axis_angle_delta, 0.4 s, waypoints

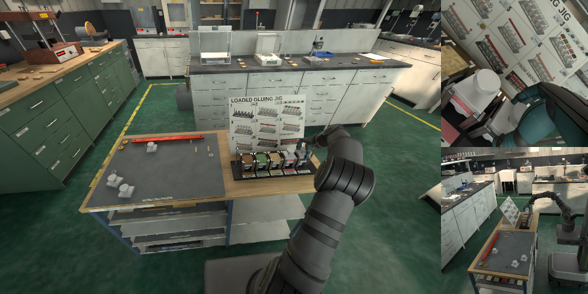R 549 -304 86, -1 0 -100, 100 -1 -1, 56, tips 13 4 105, 18 74 105, 4 73 106. Base. Camera 23 149 632, 74 -8 -67, -10 -99 0

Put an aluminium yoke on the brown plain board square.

position: -0.3 3.0 5.7; rotation: 0.01 -0.06 -1.00 0.5; gripper: 5.6; thumb: 0.0 0.1 0.0; index: 0.0 0.0 0.0; middle: 0.0 0.0 0.0
base: 0.0 0.0 0.0
